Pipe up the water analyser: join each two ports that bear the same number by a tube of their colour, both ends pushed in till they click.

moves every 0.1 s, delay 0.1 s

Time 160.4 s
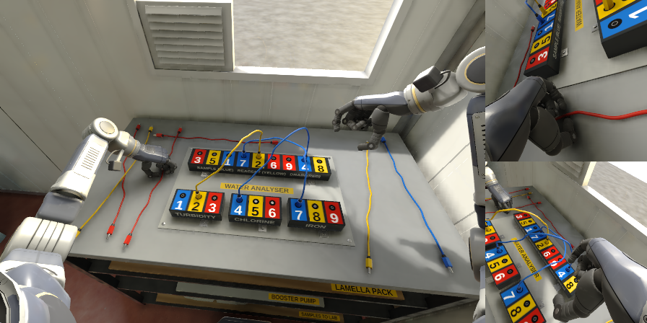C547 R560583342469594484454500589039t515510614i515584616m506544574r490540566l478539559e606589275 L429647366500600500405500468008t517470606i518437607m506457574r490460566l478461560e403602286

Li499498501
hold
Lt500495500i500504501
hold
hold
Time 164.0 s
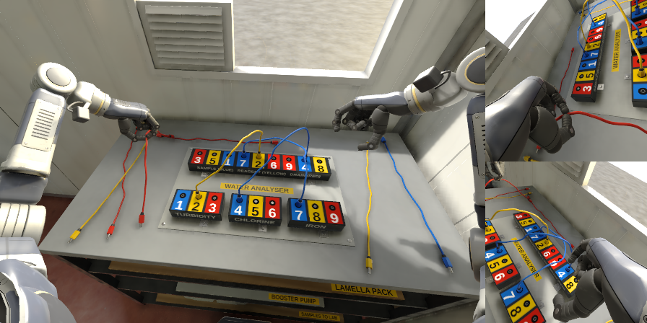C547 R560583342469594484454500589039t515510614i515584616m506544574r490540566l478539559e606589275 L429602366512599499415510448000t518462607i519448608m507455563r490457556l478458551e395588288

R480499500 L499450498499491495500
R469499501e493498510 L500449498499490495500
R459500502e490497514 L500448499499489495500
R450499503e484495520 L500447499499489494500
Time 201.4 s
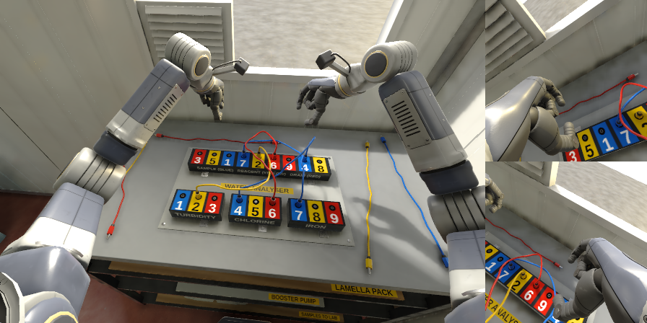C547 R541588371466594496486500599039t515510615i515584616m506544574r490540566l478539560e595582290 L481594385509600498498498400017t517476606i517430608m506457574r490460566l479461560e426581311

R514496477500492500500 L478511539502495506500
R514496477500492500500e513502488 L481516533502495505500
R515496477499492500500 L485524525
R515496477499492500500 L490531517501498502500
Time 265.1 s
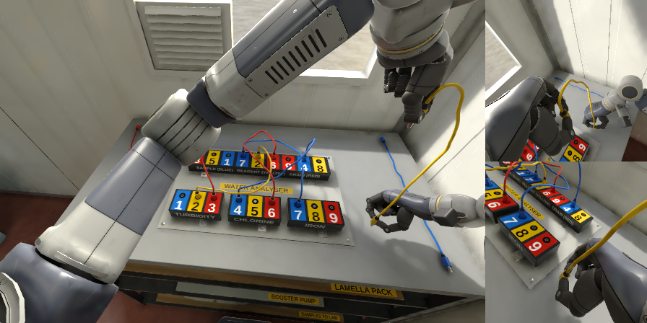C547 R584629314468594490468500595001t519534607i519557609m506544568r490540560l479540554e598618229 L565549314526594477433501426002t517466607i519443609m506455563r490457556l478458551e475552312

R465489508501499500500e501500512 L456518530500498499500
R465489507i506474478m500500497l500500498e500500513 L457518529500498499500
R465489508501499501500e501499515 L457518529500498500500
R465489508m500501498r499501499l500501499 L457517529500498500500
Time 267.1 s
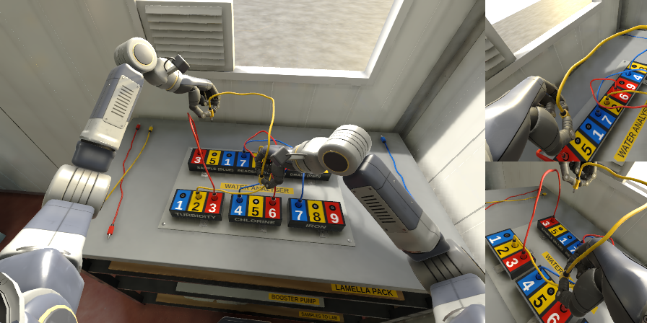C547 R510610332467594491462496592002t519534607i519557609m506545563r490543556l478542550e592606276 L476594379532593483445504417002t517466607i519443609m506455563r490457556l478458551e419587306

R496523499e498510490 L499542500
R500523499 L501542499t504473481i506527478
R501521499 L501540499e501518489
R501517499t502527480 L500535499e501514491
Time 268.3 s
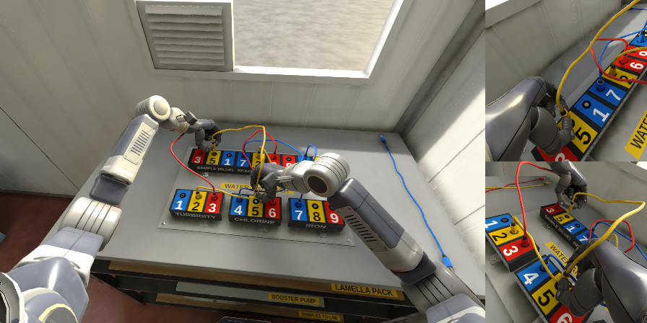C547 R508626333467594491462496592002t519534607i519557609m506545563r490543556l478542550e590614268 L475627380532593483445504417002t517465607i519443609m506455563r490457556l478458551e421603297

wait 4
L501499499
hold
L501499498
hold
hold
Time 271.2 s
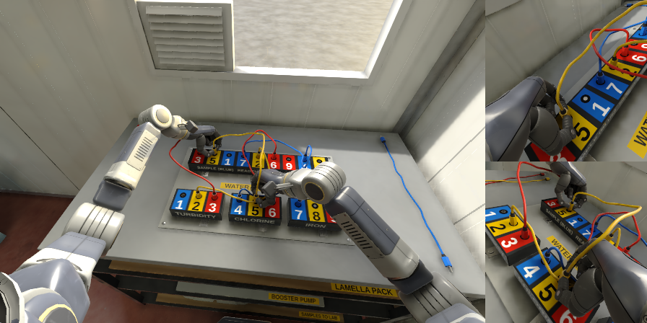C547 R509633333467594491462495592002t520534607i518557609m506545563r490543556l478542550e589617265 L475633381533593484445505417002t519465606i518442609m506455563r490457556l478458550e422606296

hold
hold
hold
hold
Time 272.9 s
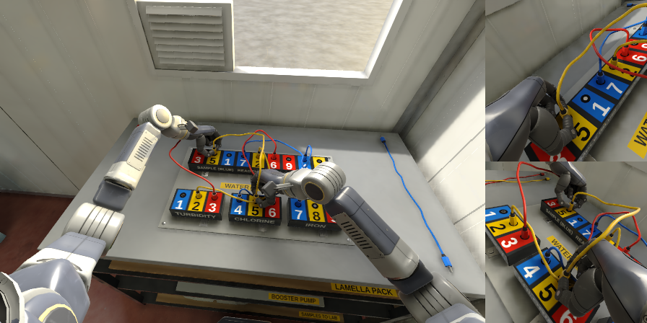C547 R508633333467594491462495592002t520534607i518557609m506545563r490543556l478542550e589617265 L475633381533593484445505417002t519465606i518442609m506455563r490457556l478458550e422606296

L501506498
hold
hold
hold
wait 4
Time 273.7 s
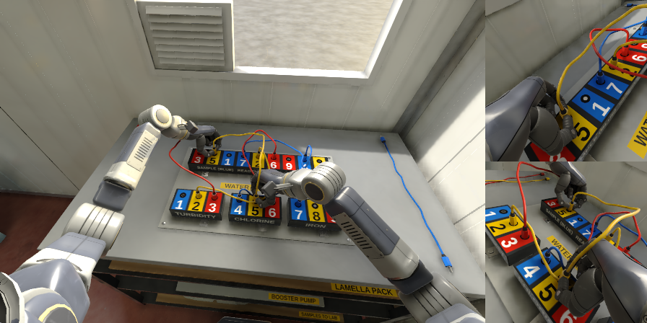C547 R508633333467594491462495592002t520534607i518557609m506545563r490543556l478542550e589617265 L475633381533593484445506417002t519465606i518442609m506455563r490457556l478458550e422606296

hold
hold
hold
hold
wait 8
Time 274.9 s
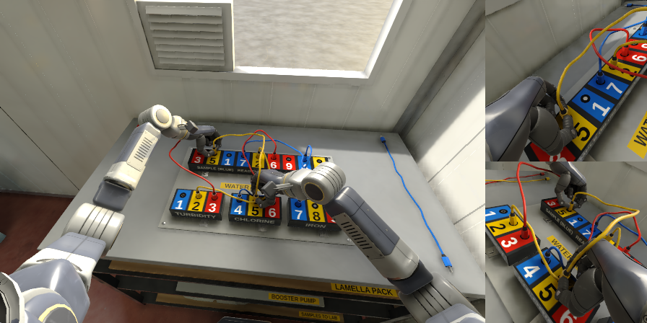C547 R508633333467594491462495592002t520534607i518557609m506545563r490543556l478542550e589617265 L475633381533593484445506417002t519465606i518442609m506455563r490457556l478458550e422606296

hold
hold
hold
hold
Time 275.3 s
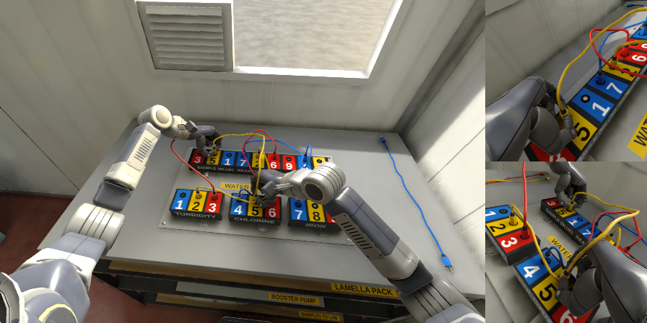C547 R508633333467594491462495592002t520534607i518557609m506545563r490543556l478542550e589617265 L475633381533593484445506417002t519465606i518442609m506455563r490457556l478458550e422606296

hold
hold
hold
hold
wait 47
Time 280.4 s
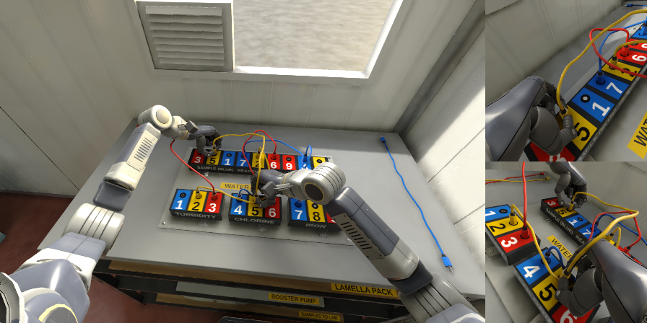C547 R508633333468594491462495592002t520534607i518557609m506545563r490543556l478542550e589617264 L475633381533593484445506417002t520465606i518442609m506455563r490457556l478458550e422606296

hold
hold
hold
hold
hold
hold
hold
hold
hold
hold
hold
hold
hold
hold
hold
hold
hold
hold
hold
hold
hold
hold
hold
hold
R500503499
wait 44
R500500499t502528480i507473478l500500501 L501501499t502473481i507528478
R500498499t500521486i505479484m500500502r500499502l501499502 L502497499t501479487i505522484m500501502r500501502l500501501
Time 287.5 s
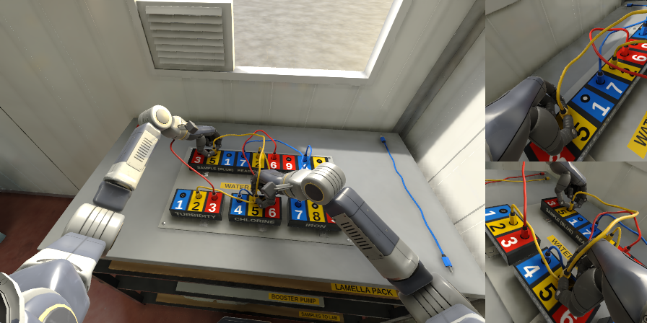C547 R508633333468594491462495592002t520534607i518557609m506545563r490543556l478542550e589618264 L475633381533593484445505417002t520465606i518442609m506455563r490457556l478458550e422606296

R500497499t499508496i502494494m500498507r500497506l501497504 Lt499492496i502507494m500500506r500501504l501502505
Rt497497499i499506498m500500508r500498507l501498505 L501497499t498503499i500495498m500501510r500503507l501502508
R500496499500500500500t497495500i499508499m500501507r500499505l501498507 L501495498500500501500t498505500i499493499m500501509r500502507l500501505
R500493499499500500500t498494500i499508500m500500506r500500502l500499507 L501492499t498506500i498492499r500501505
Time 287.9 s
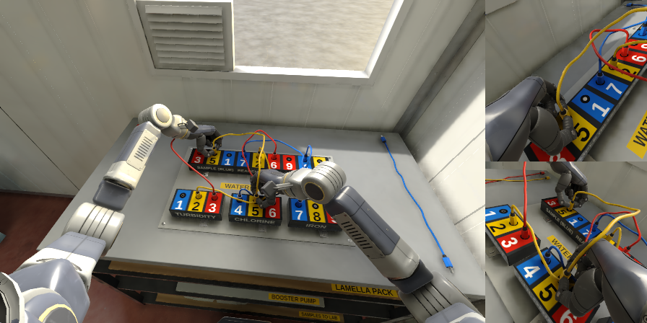C547 R508632332468594491462496592004t518533606i518560607m506544570r490541562l479540555e589617264 L475632380533593483445504417004t518467606i519440607m506456571r490459562l479460556e422605296

R500490499498500500500t499497500i499506500m500500502r500500502l500500506 L500490500499500502500t499503500i499496500m500500502l500500502
R500489499498500500500m500500502r500500502l500500504 L499488500498500503500i500499500r500500502
R500489499498500500500t500501500m500500501r500500502l500500501 L499489499498500503500t500499500
R500492498i500500501r500500502l500500499 L500492499499500502500
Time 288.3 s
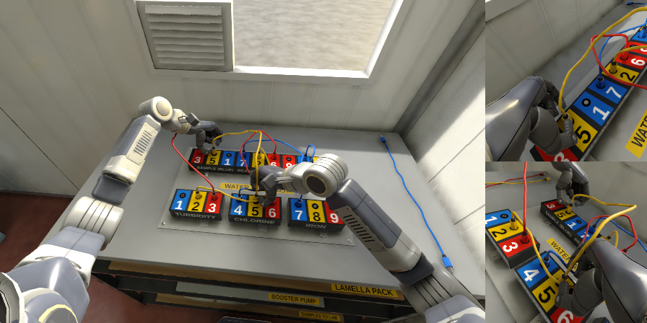C547 R508629332468594489462498592011t517529606i517567607m506544573r490541564l479539561e589615267 L475629380530594482445502416010t517471606i518435607m506457574r490460565l478460559e421603298

R500495499i500498501r500499501 L501496499i500501500l501501501
hold
R500500499i500498500 L500499499
hold
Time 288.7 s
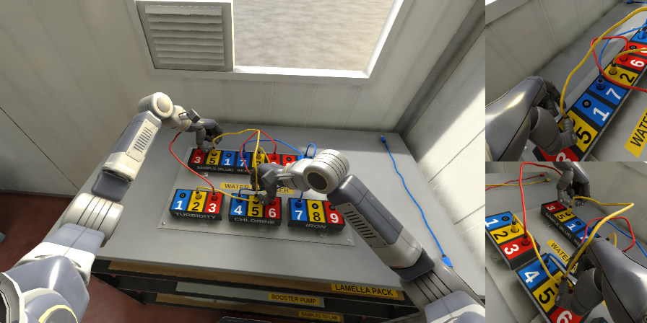C547 R508626332468594487462499592010t517530607i517566608m506544574r490540566l478539560e589614269 L475627380528594481445500417009t517470606i518436608m506457574r490460566l479461560e421601299

Ri500499500
hold
R501500499
R501501499
hold
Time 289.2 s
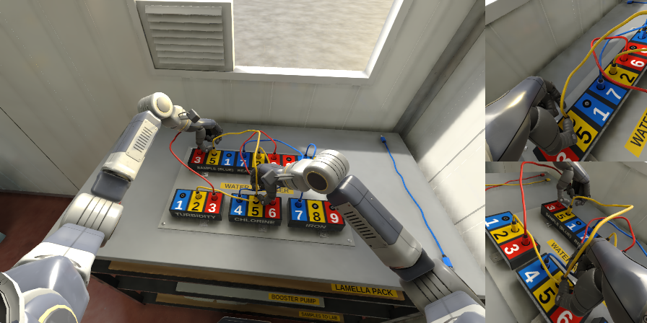C547 R508626332468594487462499592009t517530607i517565608m506544574r490540566l478539560e589614269 L475627380528594481445500416009t517470606i518436608m506457574r490460566l479461560e421601299

hold
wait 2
Rt501504500i501495500 Lt500496500i500505500
hold
Rt500504500i501494500
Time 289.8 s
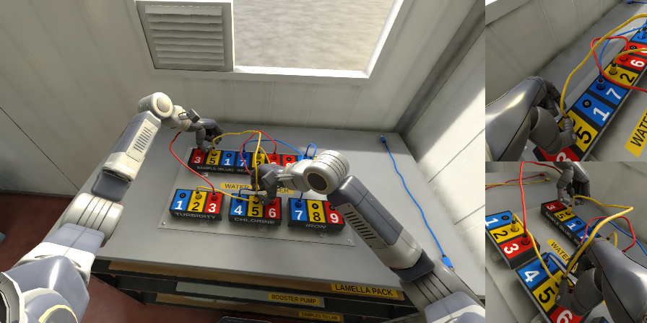C547 R509627332468594487462499592006t518532607i518562608m506544574r490540566l478539560e589614269 L475627380528594481445500416006t517469606i518438608m506457574r490460566l479461560e421601299

Ri501494500 Lt501498500i501505500
Ri500495500 Lt500498500i500505500
Rt500502500i500494500 Li500505500
Rt500503499i500494499 Lt500497500i501505500
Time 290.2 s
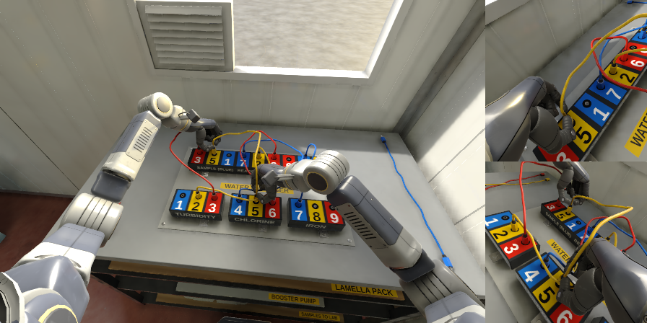C547 R509627332468594487462499592000t517535607i519556608m506544574r490540566l478539560e589614269 L475627380528594481445500416001t518466606i518443608m506457574r490460566l479461560e421601299

Rt500503500i501494499 Lt500497500i501505500
Rt500504499i500499499 Lt500497500i501505499
Lt500497500i501505499
Rt500505499 Lt500495499i500501499
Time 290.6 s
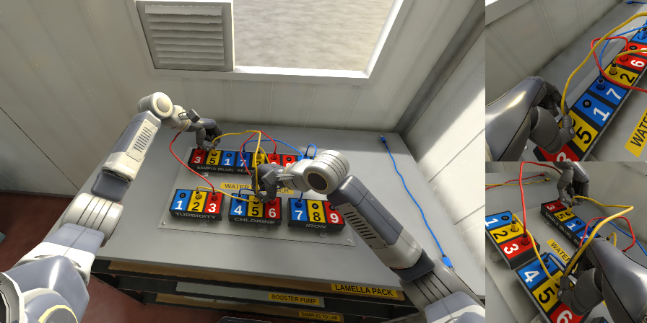C547 R509627332468594487462499592000t517536607i519553609m507544574r490540566l478539560e589614269 L475627380528594481445500416000t518464607i519447609m506457574r490460566l479461560e421601299

Rt500505499 Lt501494497i501506496r500500499l500500499
Rt500505497i501494497l501500499 Lt502483489i503516488m500500497r500500497l500500498
Rt502515490i503484489m500500497r500501498l501500497 Lt504476482i506524480l500500497
Rt504524482i506476481r500500497 Lt502480486i504520484m500500497r500500497l501500497
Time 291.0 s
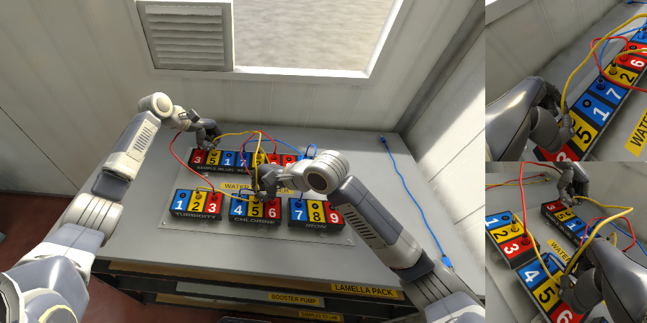C547 R509627332468594487462499592000t517538607i519555609m507544574r490540566l479539560e589614269 L475627380528594481445500416000t518462606i519447608m506456573r490460565l479461558e421601299

Rt505527478i507474477m500500497r500500497l501500497 Li504520485m500500497r500500497
Rm500500497r500500497l501500497 Lm500500497r500500497l501499497
Rm500500497r500500497 Lt503480487m500500497r500500497
R500501499t505527478m500500497r500500497l500500498 L500500499i504520485m500500497r500500497l500500498
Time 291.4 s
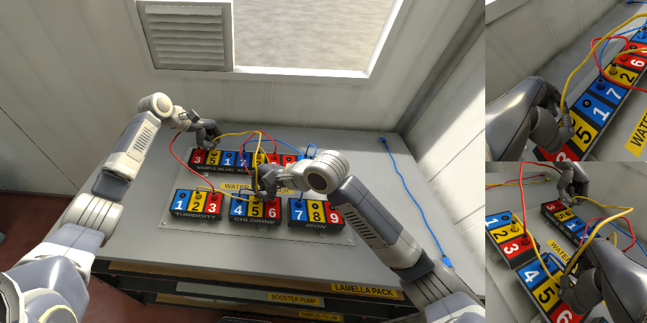C547 R509627332468594487462499592000t517538607i519555609m507544570r490540562l479539556e589614269 L475627380528594481445500416000t518462606i519448608m506456569r491460561l479460555e421602299

R500502499i507473476m500500497r500500497l500500498e502498501 L500502499t503479486i504520484m500500497r500500497l500500498
R500505499 L500505498t503481487i504519485m500500497l500500498
R500509499499500500500t505527477m500500497r500501498l500501498 L500509498t502485491i503516489m500500497r499499498l500499498
R499512498 L501513498t502483490i503517488m500500497
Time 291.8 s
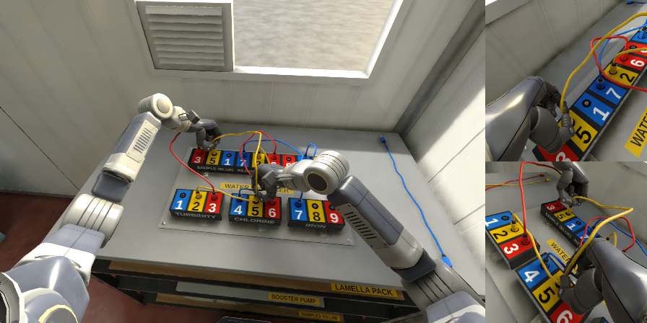C547 R509627332468594488462499592000t517538607i519555609m507544567r490540559l479539554e590614269 L475627381529594481445500416000t518461605i519448607m507456566r491460558l479460553e421602299

R498514498m500500497r499501498 L502517497t503480489i504519487m500499498l500499499
R498516499 L501519498t503478487i505521485r500498499l500499499
R498516501t504525481i506474479m500501498r500501499l500501499 L500521500t503476485i505522483e500503498
R499516502t503522485i505476484 L499521501t504474483i506524481
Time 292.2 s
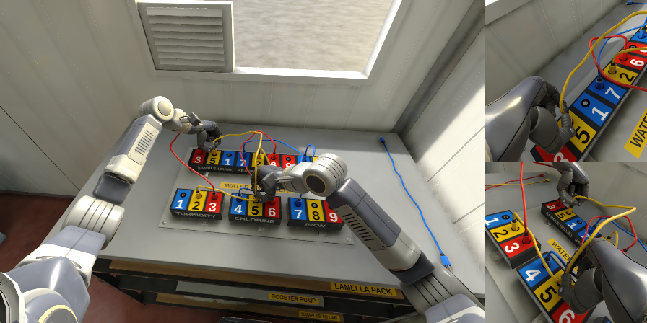C547 R508629333467594488462498592000t518541604i519554606m507544564r490541557l479540552e589615270 L475628382529594483445502416000t518462604i520449606m507456563r490459557l479459551e422603300

R500512501t503521487i505477485r500502499l500501499 L498517501i506523482r500498499
R501512500t503521486 L497516500
R501512499t503522485i505476484m500500501 L497516498
R501512498t503521486i505477485 L497516497
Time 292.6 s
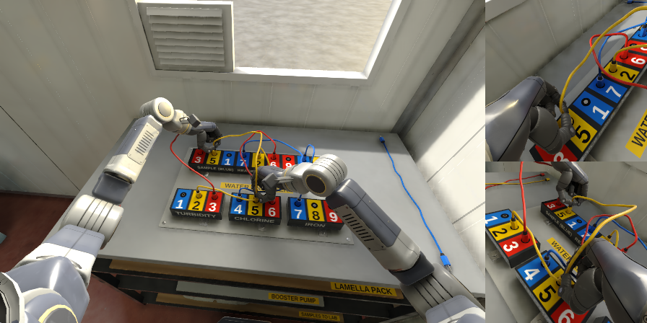C547 R509629334467594488462498592000t518541604i519554606m507545563r490543556l478541551e589615269 L475629382529594483445502416000t518461603i520449605m507455563r490457556l478459551e421602300

R500512497t502519488i504479487r500500501l500500501 L499516496
R499512497t502516491i504481490m500500501
R499512499t501514493i503484492r500500502 L500516498
Rt501511495i502486494m500499502r500499502l501499501 L500516499
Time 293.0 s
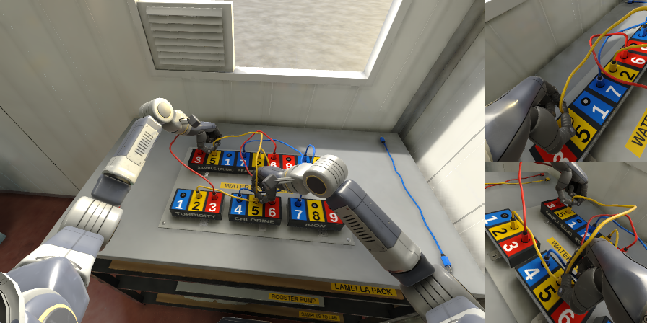C547 R509629333467594488462498592000t518540604i519554606m507545564r490543557l478541552e589615268 L475629381529594483445502416000t518461603i520448605m507455563r490457556l478459551e421603299

Rt501508497i502489496m500499503r500499502l501499502
Rt500505499i501492498m500499503r500499502l501499502
Rt499503500i500494499m500500503r500499502l500499502
R499512499i501494500m500500503r500499503l500499502
R499507499 L500510499
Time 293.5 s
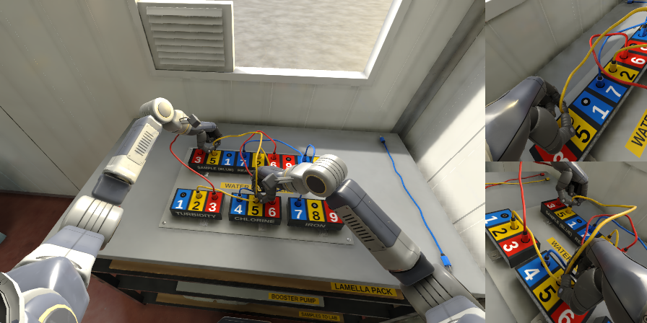C547 R509629334467594488462498592000t518540604i519554606m507544567r490541560l479540554e589615269 L475629382529594483445502416000t518461603i520448605m507455563r490457556l478459551e421603300

R500498499 L501498499
R500494499t500505499i501493498l501500501 L502492499
Rt500507497i501493496
R501498497i501492495 L502495497i506524479
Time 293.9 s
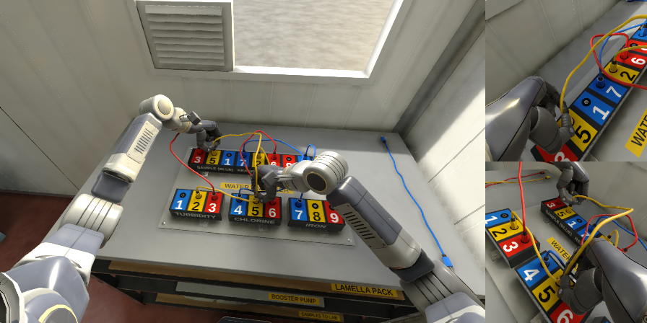C547 R509628332468594486462501592000t518538606i519553608m507544570r490541562l478539556e590614268 L475628380528594481445499416000t518461605i519448607m507455563r490457556l478459551e421602298

R501500497t500508496m500500499r500500499l500501499 L501499497t504474481
R501502498t501509495i502491494m500500498r500501498 L501501498t504476482i506524480
Rl500501498 Lt503479486i505521484m500499499r499500499l500499499
Rt501510495i502490494m500500498r500501498 Lt502483490i504518488m500499498r499499498
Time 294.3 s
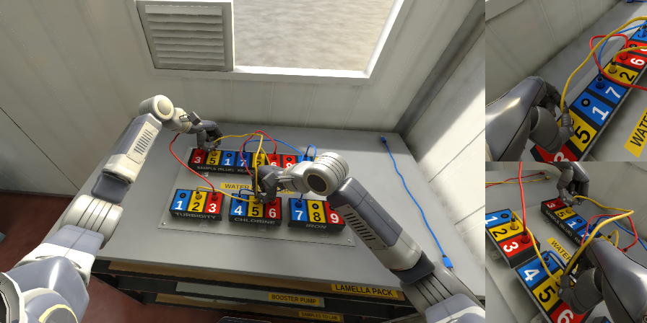C547 R509628332468594487462500592000t518539606i519553608m507544569r490541562l479540556e590614268 L475628380529594481445500416000t518461605i519448608m507455563r490457556l478459551e421602298

Ri502489494 Lt502487493i503514491
Rt501511494i502489493 Lr500499500
Rt500509495i501491494m500500501r499500500 Lt501490495i502510494m500500501r500501501l500500501
R502502499t500500498i500501497m499500503r500500502l500500502 L500500499t499504504i499495503m500501505l501502502
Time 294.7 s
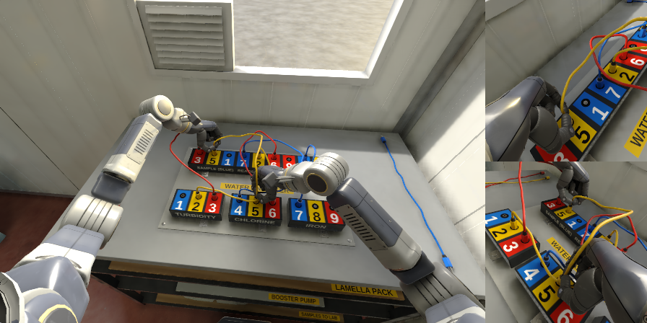C547 R509629332468594487462500592000t518539606i520553608m507544567r490542560l479540554e589615268 L475628380529594481445500416000t518462606i519448608m507454561r489456554l478458550e421602298

R502501499t499490501i498512499m499500506l501498503 L499500500t497518508i496476507m500502510r500502507l501502506
R503500500t498485502i495516500m500500506r500497504l500498503 L498499501t497525508i496468507m500501507r500502507l501502506
R504497501t499485503i497515501r500498504l500499504 L497499501t498526505i497473504m500500506
R504494501t499492501i498507501m500500502l500500502 L498497500t498514502i499488501m500500505
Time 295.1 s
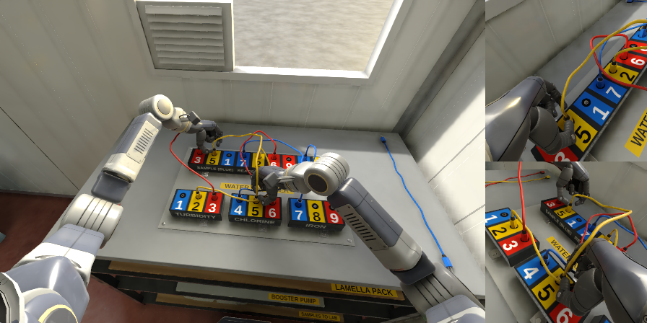C547 R510629332468594487462500592007t518531607i519563607m506543572r490541562l479539557e590615268 L475628380529594481445500417019t515476613i516428615m507456569r490458560l478460555e421602299

R506488501t500498499i499503500 L498496500t500506500r500500502l500500502
R508481502i499500500r500501501l500500501e508488509 L497494501t500501500r500500502
R509471503t500501499 L496493502r500500502
R510461503i500499500 L496492502r500500502l501500501
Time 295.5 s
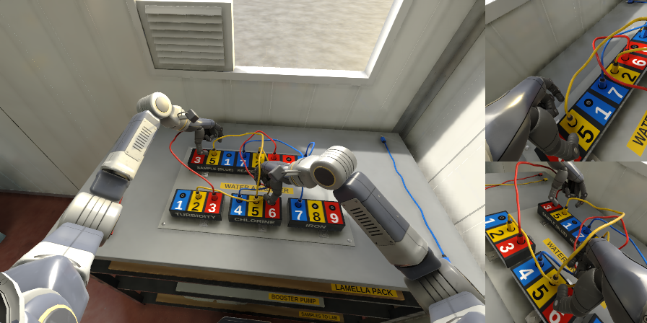C547 R512624333468594487462500592018t517524607i517570608m506543574r490540565l478539559e592612270 L474627381528594481445500417039t515490614i515416616m507456574r490459563l478460558e421601299

R510453503 L495491502
R510448503e508468524 L495489501r500501501
R512450503500501500500e509468520 L496486501r500501501l500501501
R517458502500504500500e509473513 L497484501t501500500
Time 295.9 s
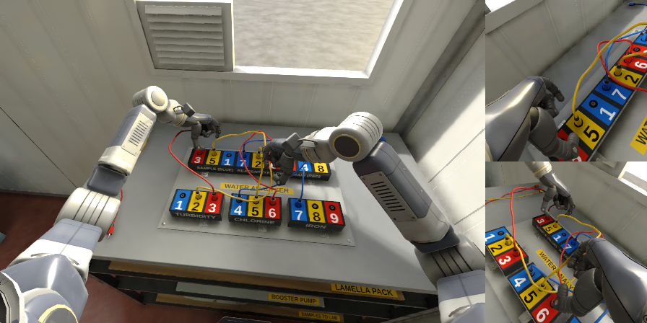C547 R517604335468594487462500592017t517524607i517569608m506543574r490540566l478539560e595601278 L471623382528594481445500417039t514490614i515416616m507456574r490459565l479460559e420598300

R524469502500508500500 L497483501
R531481502500512499500 L497481501
R536491501499515499500 L497480501
R541499501499517499500 L498479501
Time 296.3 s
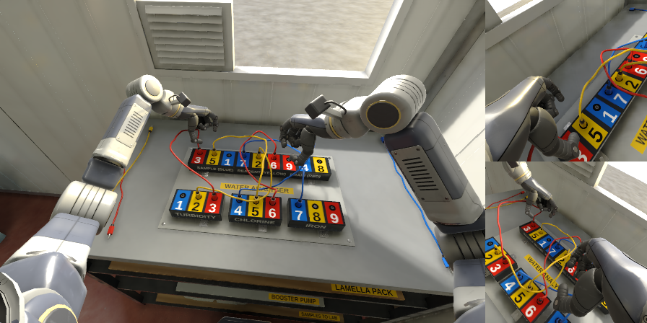C547 R527590337468594491473500596017t517524607i517569608m506543574r490540566l478539560e600592281 L470616383529594481445500416039t515490614i515416616m507456574r490460566l478461559e420595302

R543503502500519499500 L498480501
R543504501500519499500e514503480 L497480500
R542503501499519499500 L497480500
R542503501499519498500 L497480501e498485506
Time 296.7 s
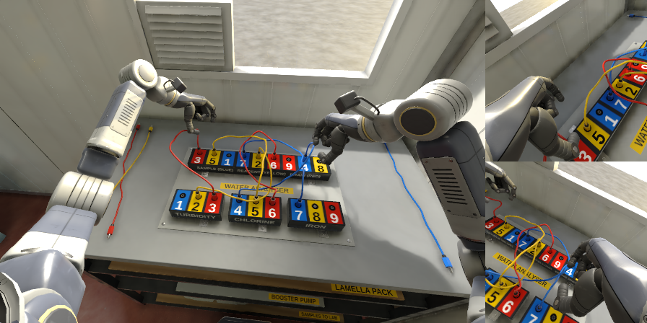C547 R545590338467594499500501600017t517524607i517569608m506543574r490540566l478539560e606594272 L469607384528594481445500417039t515490614i515416616m507456574r490460566l478461559e419590305

R542503502500519498500 L497480501
R543503502500519499500 L496480501
R542503501499519499500 L497480501
R542503501499519499500e507499487 L497480501
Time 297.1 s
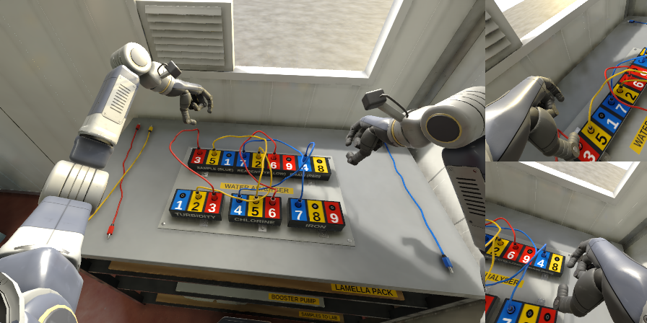C547 R562592339469595507526501597017t517524607i517569608m506543574r490540566l478539560e610595265 L467599385528594481445500416039t515490614i515416616m507456574r490460566l478461559e418584307

R542503502500519498500e507498488 L497481499
R542503502500518498500e506498490 L497484496
R542503501499518499500e505498492 L496487492
R542503501499519499500e504498494 L496490488500501500500
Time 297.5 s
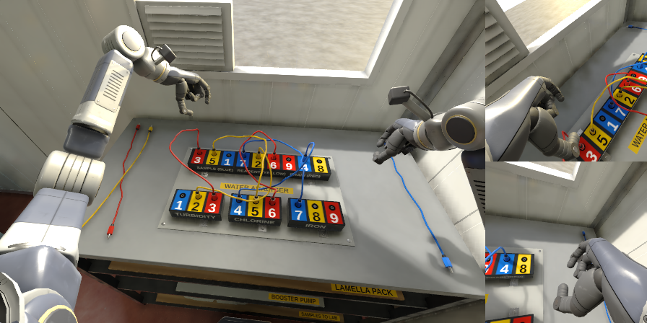C547 R583594341474595515555502583017t517524607i517569608m506543574r490540566l478539560e613595259 L466590385528594481445500417039t515490614i515416616m507456574r490460566l478461559e418579308

R541503502500519498500e503497496 L497493484
R541503502500519498500e503496497 L497496482500501500500
R541502502500519499500e503495499 L496496480500502500500
R541503502500519499500 L496496479
